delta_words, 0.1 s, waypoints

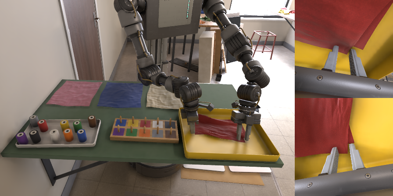R 224 645 706, 17 98 -1, -6 0 -100, 26. L 444 643 648, -2 93 -38, 100 0 -6, 25. Base. Camera 664, 1 55 83, 100 -1 0

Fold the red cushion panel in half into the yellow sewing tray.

R down 3 near 1 tipaway 0 close 7 L right 1 down 3 tipaway 0 close 10 B500500500
